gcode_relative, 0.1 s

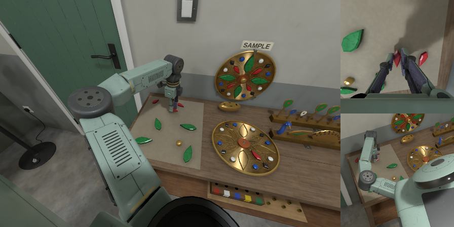R 732 244 826, 0 0 -100, 100 -1 0, 18. Base. Camera 231 34 1307, 65 29 -70, 41 -91 0

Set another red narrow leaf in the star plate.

G91 G1 X-0.1 Y-15.0 Z2.4 A0.0 B-0.1 C-1.8 S8.5
